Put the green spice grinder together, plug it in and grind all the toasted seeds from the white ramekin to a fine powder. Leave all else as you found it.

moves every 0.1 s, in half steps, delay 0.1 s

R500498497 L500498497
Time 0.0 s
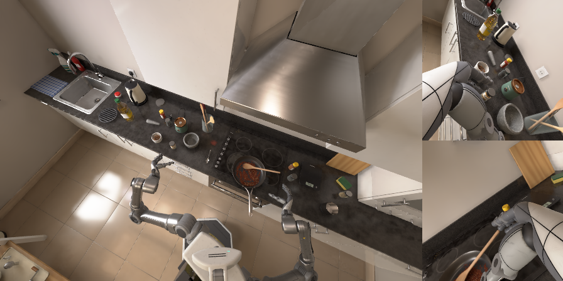C563 R621778301457546578589505546104t509490633i525612635m507613635r489613631e650801183 L429760349562537570579468447104t509510633i525388635m506387635r489387631e384804263

B504497499
B515491495
B530482491
B541475487
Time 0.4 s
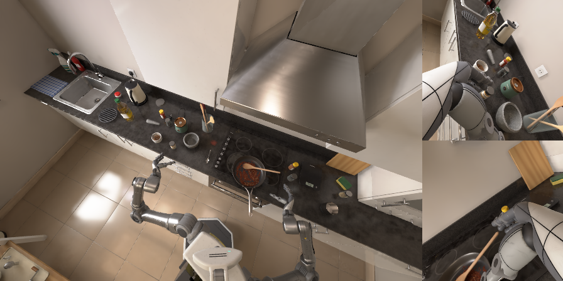C563 R624777301458546578589504545104t509490633i525612635m507613635r489613631e653801183 L433760350562536569578467447104t509510633i525388635m506387635r489387631e387804264

L516496501 B545472486
B543474487
B534479490
B520487494
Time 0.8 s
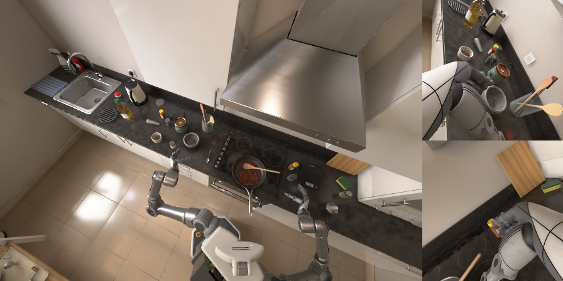C563 R653779302460546580591505542104t509490633i525612635m507613635r489613631e675801182 L464760359565538566576468444104t509510633i525388635m506387635r489387631e413804275

hold
hold
hold
hold
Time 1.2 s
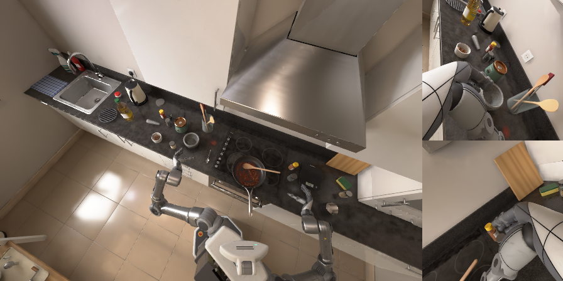C563 R653778301461546580591504542104t509490633i525612635m507613635r489613631e677801182 L464760359565537566576468443104t509510633i525388635m506387635r489387631e416804276

hold
hold
hold
hold
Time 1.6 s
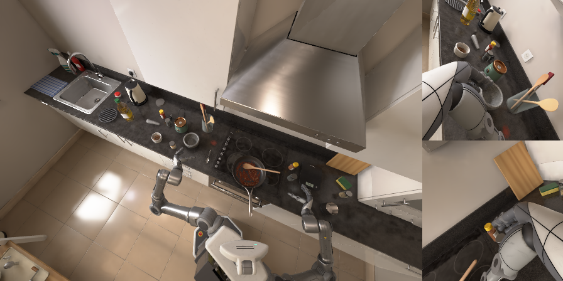C563 R654779302461546580591505542104t509490633i525612635m507613635r489613631e677801182 L465760359565537566576468443104t509510633i525388635m506387635r489387631e416804276

hold
hold
R511502495497502500500
R523504491495504496500
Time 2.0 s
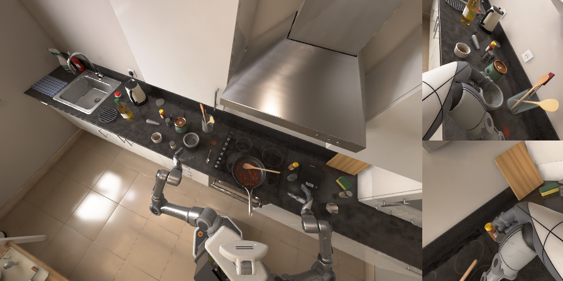C563 R655779302461546580591505541104t509490633i525612635m507613635r489613631e677801182 L465760359565537566576468443104t509510633i525388635m506387635r489387631e415804276

R546508485489506495500
R567514480485510493500
R586520477479512490500
R598524476475514488500
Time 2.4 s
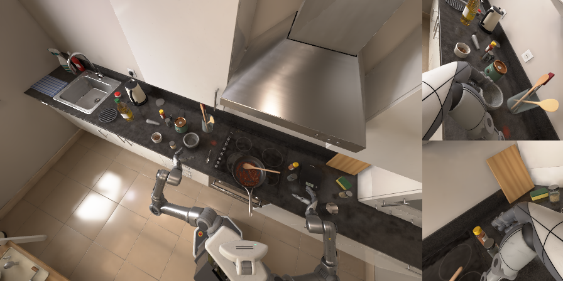C563 R667782299469556577594504535104t509490633i525612635m507613635r489613631e680796177 L465760359565537566576468443104t509510633i525388635m506387635r489387631e415804276

R604524474475516488500e511470480
R604522474476516487500
R604524471478516489500
R603522470476518490500
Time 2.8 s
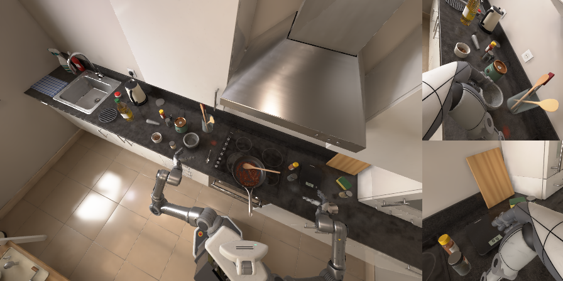C563 R687787295480569570597502526104t509490633i525612635m507613635r489613631e681791175 L465760359565537566576468443104t509510633i525388635m506387635r489387631e415804276

R602520468477518492500
R604518467480518492500
R604518464481518494500e504482499
R602518461482518495500e504482502
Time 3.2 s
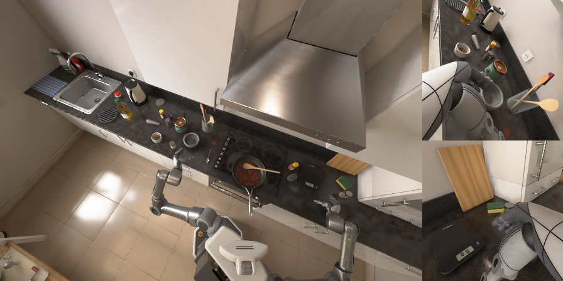C563 R709792289492580560599500514104t509490633i525612635m507613635r489613631e683785173 L465760359565537566576468443104t509510633i525388635m506387635r489387631e415804276

R601518459484518499500e503484505
R602514458484518499500e503482505
R601512456487518499500e503484508
R600512455487520499500e502484510
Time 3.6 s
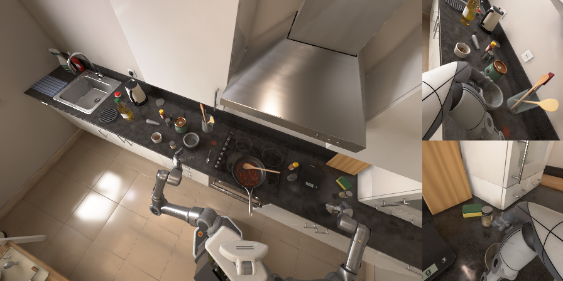C563 R730796280499586551600500502104t509490633i525612635m507613635r489613631e683781173 L465760359565537566576468443104t509510633i525388635m506387635r489387631e415804276

R591512459490518500500
R575510465490516500500
R553508475493510500500
R533502484496506498500
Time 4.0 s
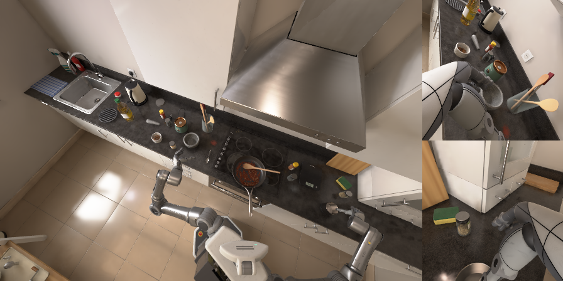C563 R748799273503590544600501491104t509490633i525612635m507613635r489613631e684778175 L465760359565537566576468443104t509510633i525388635m506387635r489387631e415804276

R514500492499504498500
hold
hold
hold
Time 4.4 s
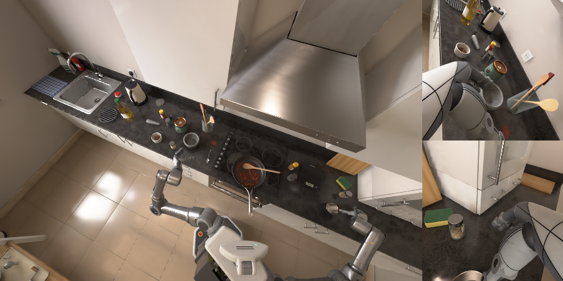C563 R751799271504590543599500489104t509490633i525612635m507613635r489613631e684777177 L465760359565537566576468443104t509510633i525388635m506387635r489387631e415804276

hold
hold
R498496497
hold
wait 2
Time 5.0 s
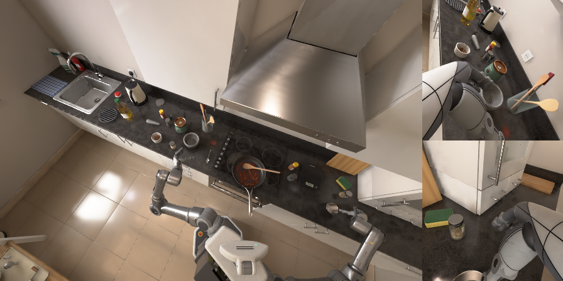C563 R751799271505590543599500489104t509490633i525612635m507613635r489613631e684777176 L465760359565537566576468443104t509510633i525388635m506387635r489387631e415804276

R491502501
R479508505
R461516510
R445524516
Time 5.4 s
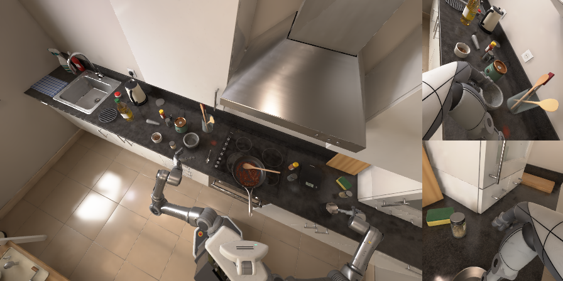C563 R748800272505590543599500489104t509490633i525612635m507613635r489613631e684777176 L465760359565537566576468443104t509510633i525388635m506387635r489387631e415804276

R436532520
R439538521e495530503
R458546513
R480552507
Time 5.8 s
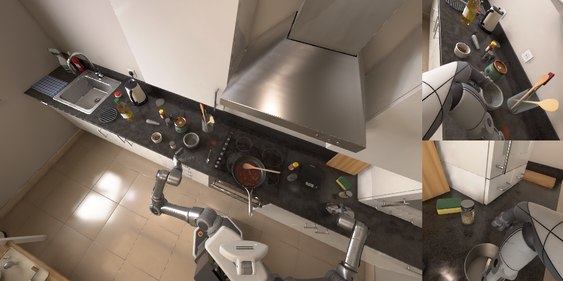C563 R736809277505590543599500489104t509490633i525612635m507613635r489613631e683783175 L465760359565537566576468443104t509510633i525388635m506387635r489387631e415804276

R493550500
R499544498
R499532496
R500520497
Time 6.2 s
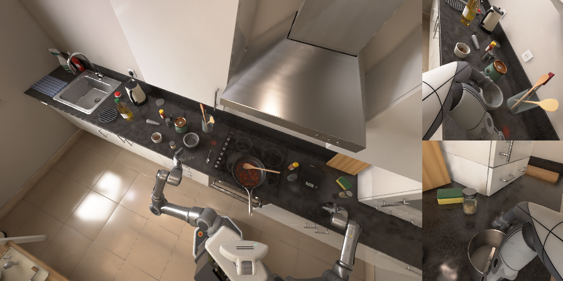C563 R735818277505590543599500489104t509490633i525612635m507613635r489613631e682787174 L465760359565537566576468443104t509510633i525388635m506387635r489387631e415804276

hold
R499500498
hold
hold
hold
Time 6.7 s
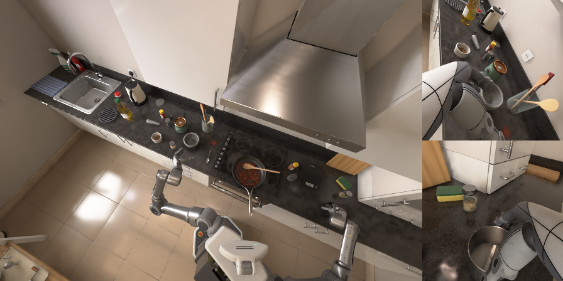C563 R735819277505590543599500489104t509490633i525612635m507613635r489613631e682788174 L465760359565537566576468443104t509510633i525388635m506387635r489387631e415804276

hold
Rt500503501i500497501m500497500r500497500
Rt501507501i500493501m500493500r500493500
Rt502510500i500490500m500490500r500490500
Rt502510500i500490500m500489500r500489500
Rt502509499i500491499m500489500r500489500
Rt500502500i500501500m500499500r500496500
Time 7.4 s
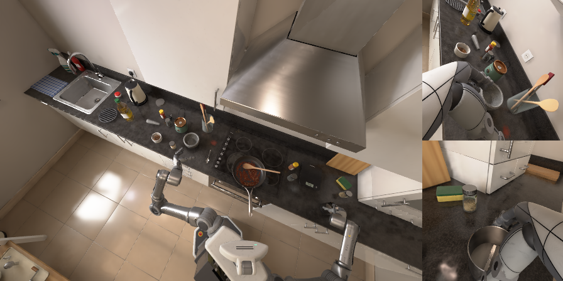C563 R735819277505590543599500489086t510500634i525601636m506603635r489603631e682788174 L465760359565537566576468443104t509510633i525388635m506387635r489387631e415804276

Rt500514501i500496501m500498500
Rt501527501i499489502m500495500
Rt501532499i499484501m500491500
Rt501529499i499483501m500490500
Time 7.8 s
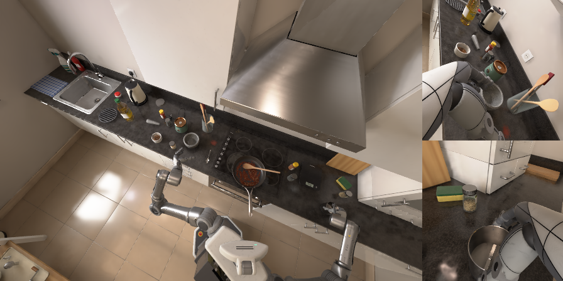C563 R735819277505590543599500489081t511504634i525601636m506602635r489599631e682788174 L465760359565537566576468443104t509510633i525388635m506387635r489387631e415804276

R500492497t501530497i499480499m500487499r500497500
R500482497t501530497
R499460496t501530497i499481500
R498436497t501532497r500496500
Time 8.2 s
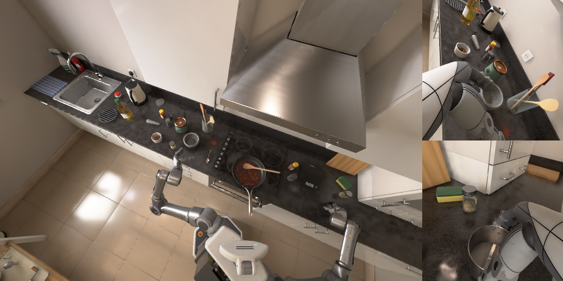C563 R735818277505590543599500489081t511504634i525599636m507601635r489598631e682787174 L465760359565537566576468443104t509510633i525388635m506387635r489387631e415804276

R498414497t501532497i498483500r500496500e507466510
R495402496t501531497i498482500e508462514
R485402489500496500500t501531497r500496500
R470406477500492500500t501532497
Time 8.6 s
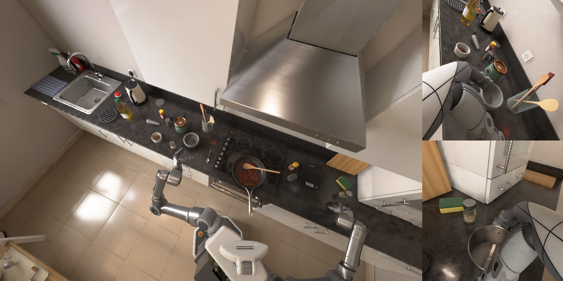C563 R735803276505590543599500489081t511504634i525599636m507601635r488597631e684781175 L465760359565537566576468443104t509510633i525388635m506387635r489387631e415804276

R456416465500490500500t501532497
R443426457500488500500t500532497
R436434454498486501500t500532497
R435438453498484501500t500532497
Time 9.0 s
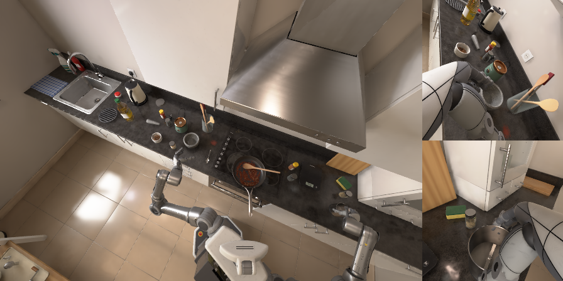C563 R725784269502590544600499496081t511504634i525599636m507601635r488597631e685771167 L465760359565537566576468443104t509510633i525388635m506387635r489387631e415804276

R445446460500486503500t500532497e496482463
R461462471500490503500t500532497r501496500
R479478483500494503500t500532497
Rt500532497
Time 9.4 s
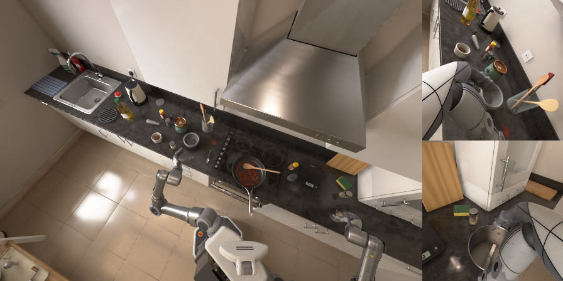C563 R715774262498590543600500504081t511504634i525599636m507601635r489596631e684768161 L465760359565537566576468443104t509510633i525388635m506387635r489387631e416804276

R498496497500498500500t500532497
Rt500532497
Rt500532497
Rt500532497
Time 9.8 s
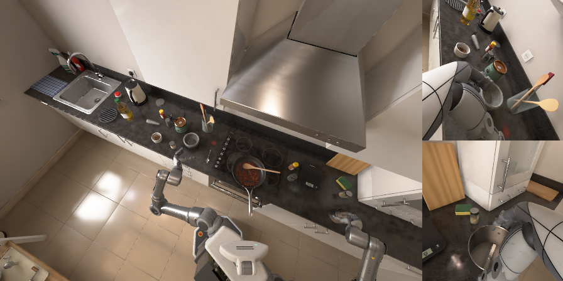C563 R715774262498590543600500505081t511504634i525599636m507601635r489597631e684768161 L465760359565537566576468443104t509510633i525388635m506387635r489387631e416804276

Rt500532497
Rt500532497 B499503500
Rt499532497 B498508501
Rt499532497 B497515502
Rt499532497 B495522503
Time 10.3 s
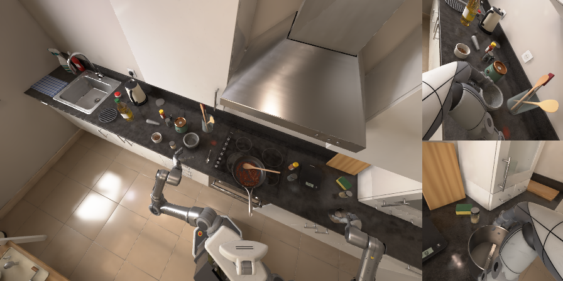C563 R713774263497590543600500506081t511504634i525599636m507601635r489597631e683768161 L463760360565537566576468443104t509510633i525388635m506387635r489387631e414804277

Rt499532497 B494529503
Rt499532497 B492535503
Rt499532497 B491540504
Rt499532497 B490545505
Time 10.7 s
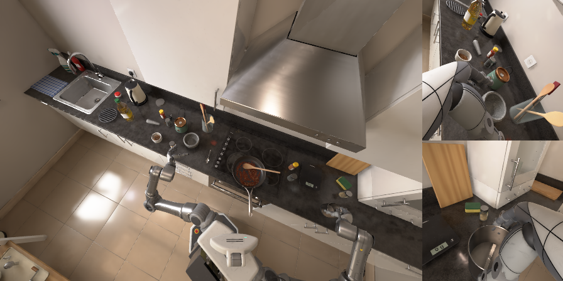C563 R702774272497590543600500507081t511504634i525599636m507601635r489597631e674768169 L451760366564537567577468444104t509510633i525388635m506387635r489387631e404804282

Rt499532497 B489551506
Rt499532497 B487556506
Rt499532497 B486560507
Rt499532497 B486564507
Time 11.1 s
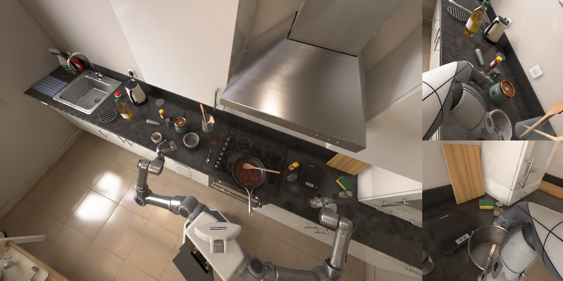C563 R683774286496590543600500508081t511504634i525599636m507601635r489597631e657768182 L430760377563537568577468445104t509510633i525388635m506387635r489387631e386804291

Rt499532497 B485568507
Rt499532497 B484570507
Rt499531497 B483572508
Rt498531497 B483574509
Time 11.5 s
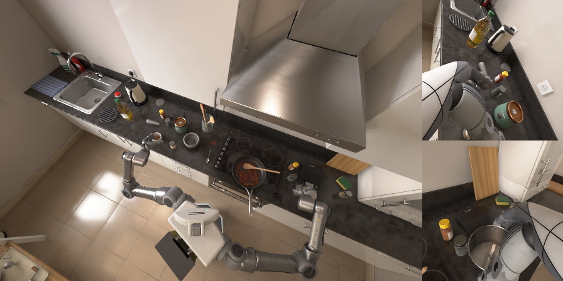C563 R653774308495590543599500511081t511504634i525599636m507601635r489597631e628768205 L399760392562537569579468447104t509510633i525388635m506387635r489387631e354804306

Rt498532497 B483576508
Rt498532497 B483576508
Rt498532497 B482577508
Rt498532497 B483576509
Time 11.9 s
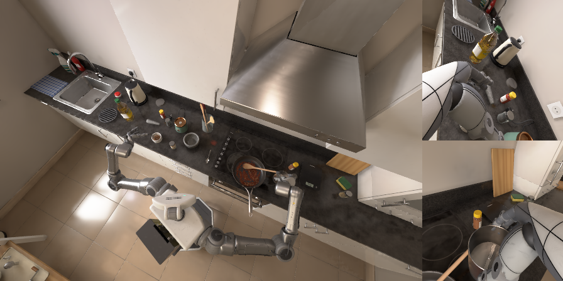C563 R628774325494590543599500513081t511504634i525599636m507601635r489596631e608768219 L372760405560537571580468449104t509510633i525388635m506387635r489387631e332804316

Rt498532497 B483575508
Rt498532497 B483572508
Rt498532497 B484571508
Rt498532497 B485568508
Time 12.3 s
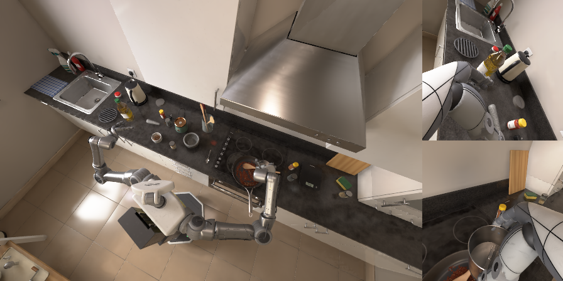C563 R599774345494590543599500515081t511504634i525599636m507601635r489596631e581768238 L341760418559537572581468451104t509510633i525388635m506387635r489387631e303804329

Rt498532497 B485565507
Rt498532497 B486561506
Rt498532497 B487557506
Rt498532497 B489551506
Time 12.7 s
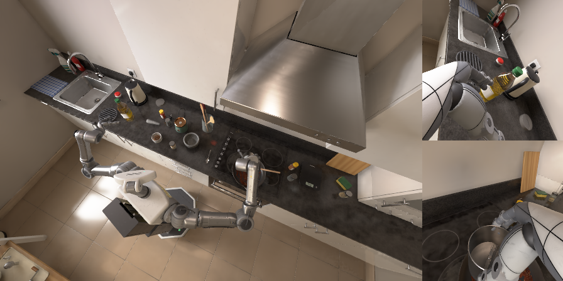C563 R573774360493590542599500517081t511503634i525599636m507601635r489596631e557768254 L314760429557537573582468452104t509510633i525388635m506387635r489387631e278804339

Rt498532497 B490546505
Rt498532497 B491541504
Rt498532497 B492536504
Rt497532497 B493530504
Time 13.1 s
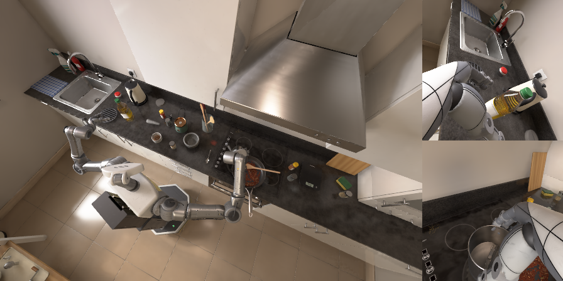C563 R556774371492590542598500518081t511504634i525599636m507601635r489596631e540768265 L295760436556537574582468453104t509510633i525388635m506387635r489387631e259803346

Rt497532497 B495523503
Rt497532497 B496516502
Rt497532497 B498510501
Rt497532497
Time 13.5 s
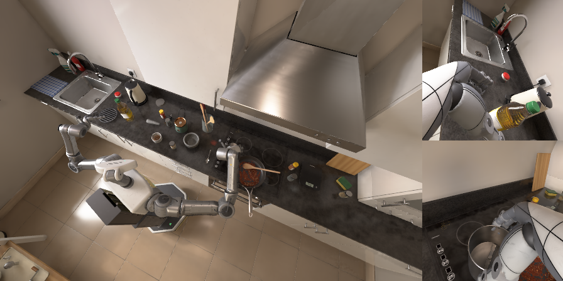C563 R546774377492590542598500519081t511503634i525599636m507601635r489596631e530768272 L285760439556537574583468454104t509510633i525388635m506387635r489387631e248803350

Rt497532497
Rt497532497
Rt497532497
Rt497532497
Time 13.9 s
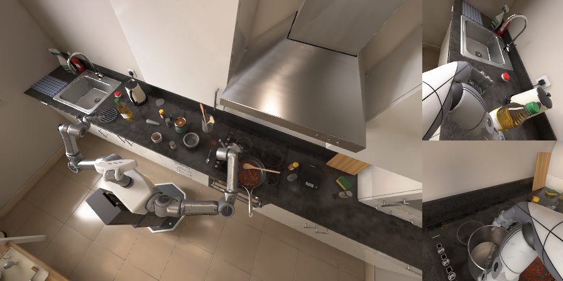C563 R547774377492590542598500519081t511503634i525599636m507601635r489596631e530768272 L286760439556537574583468454104t509510633i525388635m506387635r489387631e248803350

Rt497532497
Rt497532497
Rt497532497
Rt497532497
Rt497532497
Rt497532497
R492498503t496532497
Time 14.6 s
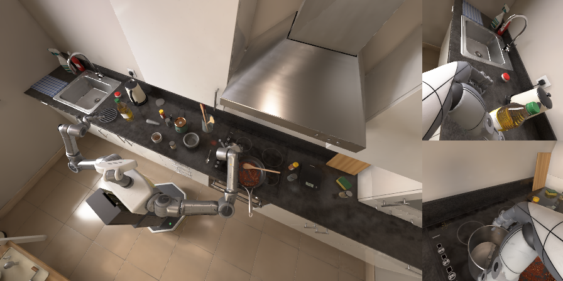C563 R546774377492590542598500519081t511503634i525599636m507601635r489596631e530768272 L286760439556537574583468454104t509510633i525388635m506387635r489387631e248804350

R484500509500498500500t496532497
R467502523500494500500t496532497
R450504537500490500500t496532497
R432506552500486500500t496532497
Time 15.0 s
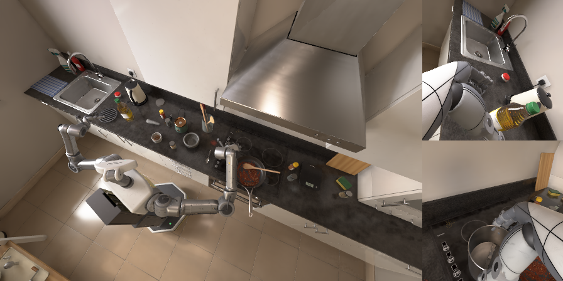C563 R542775380491590542598500521081t511503634i525599636m507601635r489596631e530768274 L286760439555537575583468454104t509510633i525388635m506387635r489387631e248804350

R421508562500484500500t496532497
R415508567500484500500t496531497e493516573
R412508569500484500500t496531497
R410508567501484502500t496532497
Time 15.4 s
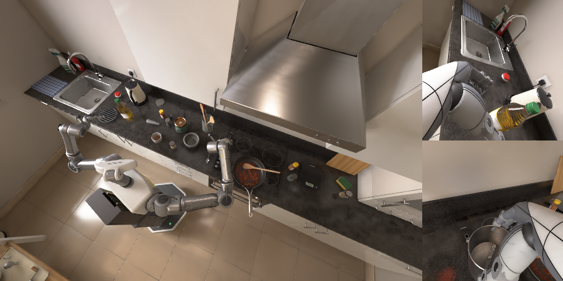C563 R526777393486590540595500532081t511503634i525599636m507601635r489596631e529770286 L286760439555537574583468454104t509510633i525388635m506387635r489387631e248803350

R412508566501484502500t496532497
R414508565503482500500t496532497
R412508566502482499500t496532497e476510578
R412506566500484500500t496532497e471512581
